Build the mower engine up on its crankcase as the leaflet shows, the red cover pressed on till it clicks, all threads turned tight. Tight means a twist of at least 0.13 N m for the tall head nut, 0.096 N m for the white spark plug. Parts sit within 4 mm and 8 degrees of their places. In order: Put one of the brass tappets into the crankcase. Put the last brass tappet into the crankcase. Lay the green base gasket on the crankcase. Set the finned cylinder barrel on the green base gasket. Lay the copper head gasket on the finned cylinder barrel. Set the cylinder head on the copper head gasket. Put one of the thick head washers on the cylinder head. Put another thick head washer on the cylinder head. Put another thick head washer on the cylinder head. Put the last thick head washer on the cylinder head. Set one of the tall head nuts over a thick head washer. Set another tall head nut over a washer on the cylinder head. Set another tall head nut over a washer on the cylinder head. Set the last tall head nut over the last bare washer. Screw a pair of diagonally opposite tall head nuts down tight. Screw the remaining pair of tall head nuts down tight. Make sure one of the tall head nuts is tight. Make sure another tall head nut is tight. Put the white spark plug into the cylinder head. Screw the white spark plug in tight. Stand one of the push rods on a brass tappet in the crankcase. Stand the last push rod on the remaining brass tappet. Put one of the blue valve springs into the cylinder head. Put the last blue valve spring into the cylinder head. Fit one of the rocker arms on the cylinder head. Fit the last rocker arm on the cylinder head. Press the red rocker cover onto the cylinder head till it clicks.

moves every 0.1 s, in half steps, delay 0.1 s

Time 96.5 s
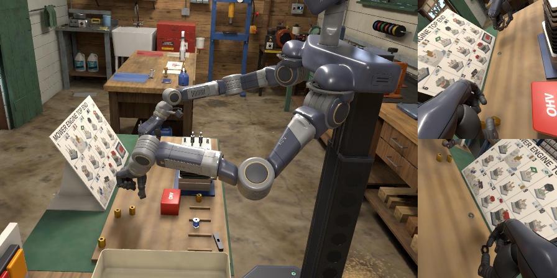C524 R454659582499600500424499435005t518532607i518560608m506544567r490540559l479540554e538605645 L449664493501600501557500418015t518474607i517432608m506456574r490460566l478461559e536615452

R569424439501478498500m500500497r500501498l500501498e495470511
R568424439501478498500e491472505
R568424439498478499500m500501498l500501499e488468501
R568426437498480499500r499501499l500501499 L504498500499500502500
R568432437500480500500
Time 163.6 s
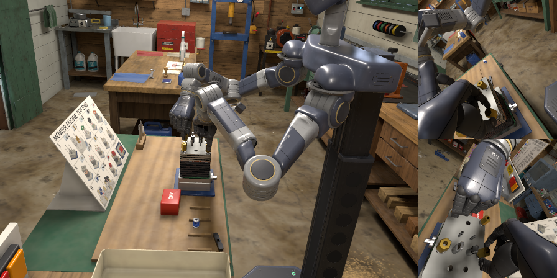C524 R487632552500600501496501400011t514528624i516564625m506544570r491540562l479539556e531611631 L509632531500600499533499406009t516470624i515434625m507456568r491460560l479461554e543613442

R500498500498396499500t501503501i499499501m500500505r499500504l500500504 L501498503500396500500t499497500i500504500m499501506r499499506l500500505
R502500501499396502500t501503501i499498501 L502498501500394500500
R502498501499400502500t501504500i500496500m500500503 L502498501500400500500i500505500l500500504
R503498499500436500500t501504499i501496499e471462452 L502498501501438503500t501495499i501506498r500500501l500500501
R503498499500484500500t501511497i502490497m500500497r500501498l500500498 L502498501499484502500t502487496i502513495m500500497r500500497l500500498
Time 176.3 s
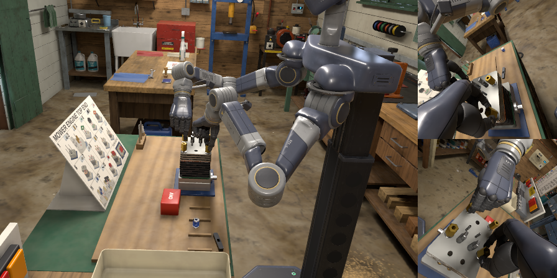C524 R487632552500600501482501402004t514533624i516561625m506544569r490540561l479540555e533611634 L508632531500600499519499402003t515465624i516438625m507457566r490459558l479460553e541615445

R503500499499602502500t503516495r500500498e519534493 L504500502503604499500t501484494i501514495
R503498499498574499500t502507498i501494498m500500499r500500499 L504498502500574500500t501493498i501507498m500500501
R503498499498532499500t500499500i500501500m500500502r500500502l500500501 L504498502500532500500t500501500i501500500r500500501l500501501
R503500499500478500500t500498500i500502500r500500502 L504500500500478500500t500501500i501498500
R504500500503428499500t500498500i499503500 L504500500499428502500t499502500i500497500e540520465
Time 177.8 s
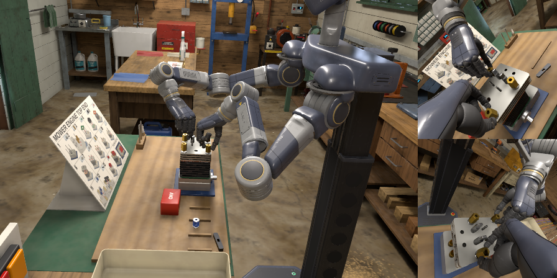C524 R487632552500600500573500432008t516530625i515563625m506544574r490540566l479539559e520602617 L508632531500600501593501463007t515469625i515437626m507457574r490460566l479461559e538617450

R504500500502594501500t500511497i501491497m500500497r500500497l501500497 L503498499498594499500m500500497r500500497l501500497
R504500500500604500500t501509498i501493498m500500497r500500497l501501498 L502498501500604500500t502482494i503517494m500500497r500500497l501500497
R502500501499604502500t503512497i501491497m500500497r500500497l501501498e550540558 L502498501502604501500i503518493m500500497r500500497
R502500501499606502500t504514496i501490497m500500497r500500497l500500498 L502498501502606501500m500500497r500500497l500500498
R502500501500608500500t505516495i502488496m500500497r500500497l500500498 L502498501500608500500m500500497r500500497l500500498
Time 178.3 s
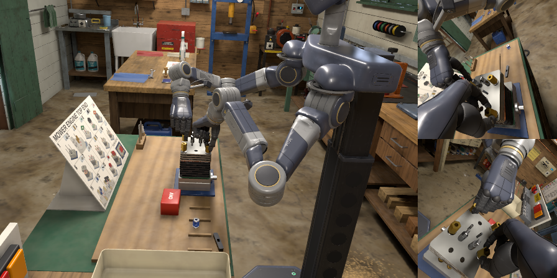C524 R487632552500600501483501402005t514533624i516561624m507544568r490540560l479540555e532612633 L508632531500600500519500402004t515466624i517438625m507456568r490460560l479461555e542613443

R503500499500606500500t504517494i502486495m500500497l500500498 L502498501500606500500
R503498499499590502500t503511497i502490497m500500499 L502498501502592501500t502488496i501511496
R503498499497552501500t500502499i500498499m500500501r500500501l500500501 L504496500502552501500t500497499i500503499m500500501r500500501l500500501
R503498499500518500500t500499500i500501500m500500502 L504498500500518500500t500501500i500499500
Rt500498500i499503500e496492500 Lt500502500i501498500
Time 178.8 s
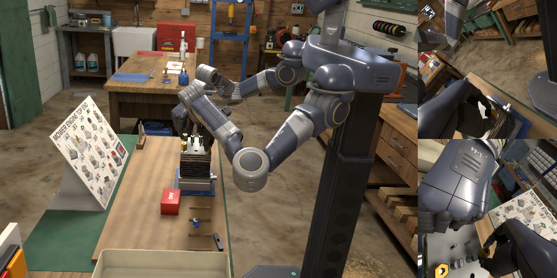C524 R487632552500600500427500432007t513531624i516562625m507544567r490540560l478540554e535616634 L508632531500600500456500410007t515468624i516437625m507456567r491460559l479461554e534609450

Rt500498500 Lt500502500i501497500
Ri500502500 Li500497500
R502500501t501498500i500501500m500500501r500500501l501500501 Li500499500
Rt501498500i500501500m500499503r500500503l500500502 Li500501500
Ri499502500m500499504r500500504l500500503 L502498501500498500500
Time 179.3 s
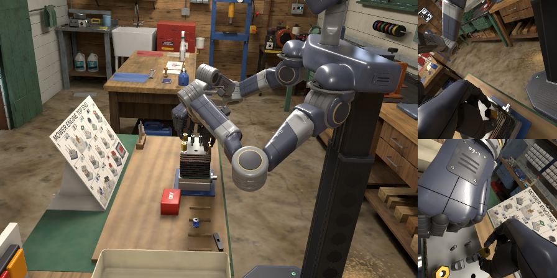C524 R487632552500600500427500432011t514528624i516565625m507544569r490540561l479540555e535615634 L509632531500600500456500410010t515470624i517435625m507456567r491460560l479461554e533609451

R503500499500470500500i500502501l500500502 L503498499500468500500t500502500i499500500m500500502r500500502l500500502e515504481
R504500500500426500500t501499501i500501501m500500502r500500502l500500502 L503500499500426500500t500503500m500500504
R502498501500402500500m499500502r500500502 L503500499500404500500i499499500m500500504r500500502
R502496501498396499500 L503498499500398500500r500500502l500500502
R502498501498396499500m500501502l501499501 L502498501500396500500i499499500m499500502r500500502
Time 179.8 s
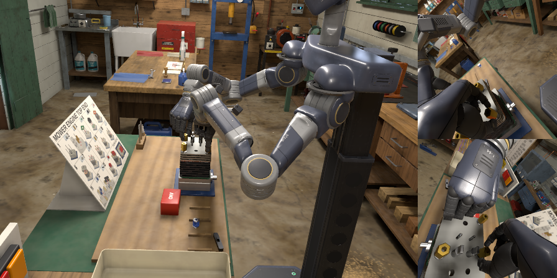C524 R487632552500600501475501403013t515527625i515567626m506543573r490540565l478540558e532612633 L509632531500600499511499401013t515473624i516434625m507457571r491460562l479461556e542613443

R500498500500396500500m500501501 L502498501500396500500m499500502r500500502l500500502e513532515
R501498498500394500500t500506500i500494500 L502498501500394500500t500495500i499503500m500500502r499500503l501500502
R503498499497394501500 L502500501500392500500m500500502
R502500501498414499500t500504499i500497499e461458436 L502500501499412502500t500495500i500504500
R502500501500458500500t500509497i501493497m500500499r500500499l500500499 L502498501499458502500i500504500
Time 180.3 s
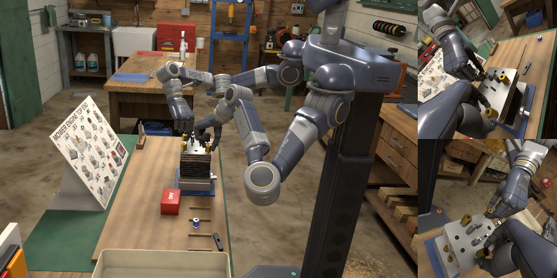C524 R487632552500600500567500426008t516530625i515563626m506544574r490540566l479539559e520601617 L508632531501600501589500455008t515469624i515436625m506457574r490460566l479461559e539618452

R503500499502510501500t500514496i502488496m500500497r500500497l500500497 L502498501497510501500t501494498i501506498m500500499r500500499
R504500500502562501500t501519494i503482494 L504500500498562499500t502486495i502512496m500500497r500500497l500500498
R504498502501594503500t501520493i503482494m500500497r500500497l501500497e543540570 L504500500500594500500t503480493i503517494
R502498501499604502500t502521493m500500497r500500497 L503498499500604500500m500500497r500500497l501500497
R502498501500604500500m500500497l500501498 L502498501500606500500i503517494m500500497r500500497
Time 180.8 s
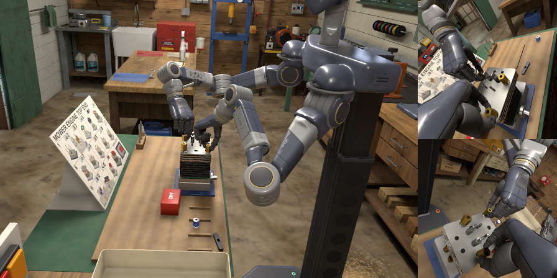C524 R487632552500600501532501405005t513532624i517560625m506544571r491540562l479539556e527608628 L509632531500600499564499423004t516466624i515438625m506457572r490460563l479461557e544617444

R502498501500606500500t505520493m500500497r499500497l500500498e545530547 L502500501503606499500m500500497l501499498
R502500501499608502500 L502498501503606499500t501483494m500500497r500500497l500500498
R503500499499604502500t506519493m500500497r500501497l500501498e525532507 L504498502500606500500
R502498501498590499500t504513496i501489496m500500498r500501499l500501499 L504498502500592500500t501489496i502512496l500500499
R502498501500554500500t501503499i500497499m500500501r500500501l500500501 L504498502502554501500t500497499i500503499m500500501r500500501l500500501
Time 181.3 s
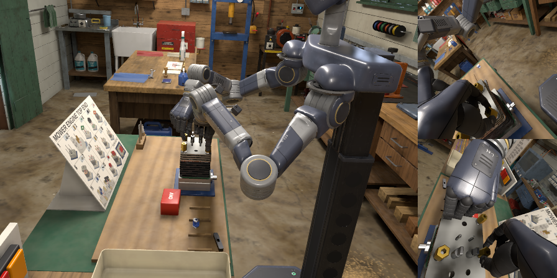C524 R487632552500600500439500421004t513533624i517560625m506544566r490540558l479540552e536616634 L508632531500600499471499404004t516466624i516439625m506456567r490460559l479461554e535610450

R503498499502506501500t500499500i500501500 L504498500502506501500t500501500i500499500
R504498500501450498500t500498500i500502500 L504498500500450500500t500501500i500497500
R504500502501412498500t500497500i500503500 L503500499498410499500t500501500i500497500e544518461
R502498501500396500500i500502500 L503500499500396500500
R500498500498392499500 L503498499500392500500
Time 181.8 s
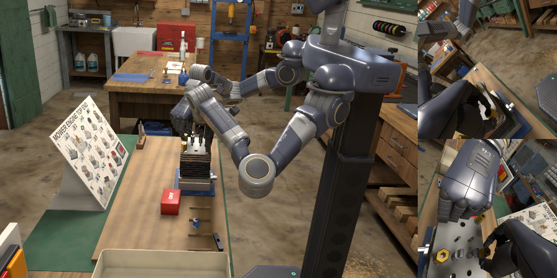C524 R487632552500600501476501403010t513529624i517565625m506544568r490540559l478540554e533613633 L509632531500600500512500401009t516470624i516435625m506456569r490460561l478461555e542614444

R500498500498394499500t500498500m500500501r500500501l501500501 L502498501500394500500i500499500e519522498
R502500501497394501500t503505500i499497500m500499507r500500507l501499506 L502500501500394500500t499497500i499502500m500500506r500499505l501500505e500536529
R503500499499392502500 L502500501500392500500
R503498499500400500500t502504500i499496500m500500504 L502498501499400502500i500503500
R503496499500440500500t500504499i500496499r500501500 L502498501499438502500t501497499
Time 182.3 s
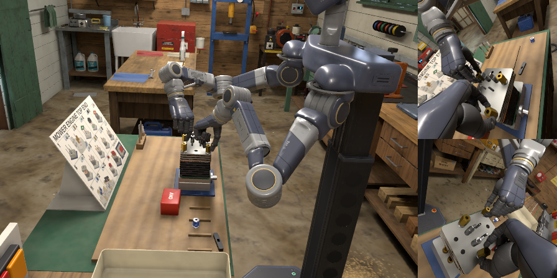C524 R487632552500600500562500422008t516530625i516563626m506543574r490540566l479539559e520602617 L508632531500600500586500449008t514469624i515435625m507457574r490460565l479461559e540620451

R503498499500488500500t499512496i501489496m500500497r500500498l500500498 L504498502500488500500t503489497i502509498m500500498r500500498l500500498
R502500501502542501500t500520493i503483493r500500497 L504500502498544499500t503482494i503515495m500500497r500500497
R502500501502586501500t499517494i502486495m500500497r500500497l501500497e537536563 L504500502498586499500t503480493i503517493m500500497r500500497l501500497
R502498501499604502500t499514495i502489496m500500497r500500497 L504500502500602500500i502518494m500500497r500500497l501500497
R504498502499608502500t501515495i502488496m500500497r500500497l501500497 L504500502500606500500m500500497r500500497
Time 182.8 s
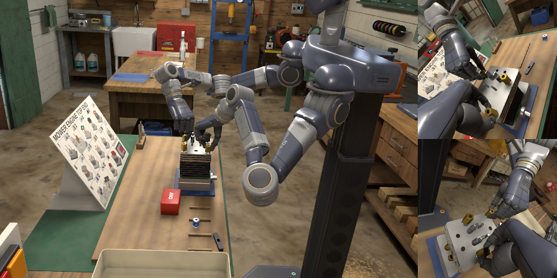C524 R487632552500600501539501408004t513532624i516560624m506543571r490540563l479539557e526608626 L508632531500600499570499428004t514466624i516438625m507456571r490460563l479461557e544619446

R502498501500608500500t503517494i502486495m500500497r500500497 L502498501502608501500m500500497r500500497l500500498
R503498499500608500500t505518494i502485494m500500497r500500497l500500498e538524537 L502498501502610501500m500500497r500500497l500500498
R503498499500606500500i502484494m500500497r500501497l500500498 L503498499500608500500
R502498501500600500500t504515496i502487496r500500498 L504500502500600500500t503485495i503514495m500500498l500500498
R502498501499566502500t502506499i501495499m500500501r500500501l501500500 L504498502502566501500t501494499i501505499m500500501l501500500
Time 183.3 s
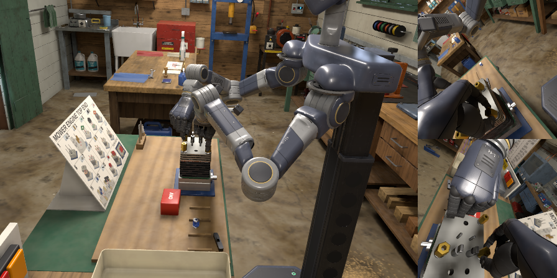C524 R487632552500600500435501424004t512533624i516560624m507544566r491540558l479539553e535615634 L508632531500600500467500406005t514467624i516438625m507456567r490460558l479461553e535612450

R503498499499520502500t500499500i500501500m500500502l500500501 L504498500500522500500t500501500i500499500r500500501l500500501
R504498500500466500500t500498500i500502500 L504500500500466500500t500501500i499498500
R504500502501420498500i500502500l500500501 L503500499500420500500t500502500i499497500e543522463
R502500501501398498500 L503500499500398500500
R503498499500392500500 L503498499500392500500t500502500i500499500r500500501
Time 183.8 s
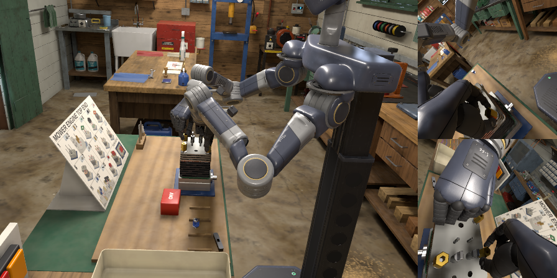C524 R487633552501600501470501405009t512530624i516564625m507544568r491540560l479539554e534613634 L509633531500600500506500400009t514470624i515435625m507456568r490460559l478460554e541615446

R503498499497392501500i500499499 L502498501500392500500t501503500i500499500m500500502r500500503l500500502
R500498500498394499500t503501500i499501500m500500506r500500504l500500504 L502498501500394500500t501498500i500501500m499500506r500500506l500500505
R500498500500396500500t503503501i500498501m499500507r499500506l500500505e448450437 L502498501500396500500t501496499i500503499
R502498501500398500500i500499501 L502500501500396500500t501489498i501509498m500500502r500499501l501500501
R503498499500426500500t500499500i500496500 L502498501499424502500t500497500i500503500m500500501r500500501l501500501
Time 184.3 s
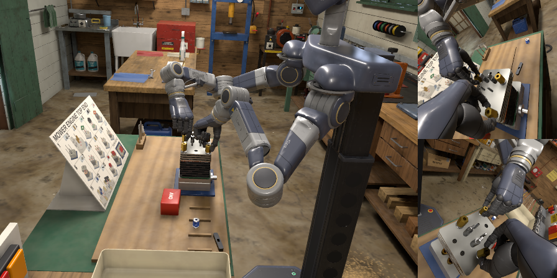C524 R487632552500600500557500418008t515531625i516564626m506543573r490540564l479539559e521602619 L508632531501600500582500443007t515468624i515436625m506456573r490460565l478461559e540618450

R503500499t500506498i501495498 Lt501500500i500499500
R502500501501522503500t500515495i501489496m500500497r500501498l500500498 L504500502498522499500t502492498i501506498m500500499r500500499l500500499
R504500502501570503500t501519494i502486495r500500497l501500497e530530555 L504502502498572499500t503484494i502514495m500500497r500500497l500500497
R504500502500596500500t501512497i501492498m500500497r500500497 L503500499500598500500t503482494i502516495
R504500502500604500500t502509497i501494498m500500497r500500497l501501497 L503498499502602501500t502483494i503516495m500500497r500500497l501500498
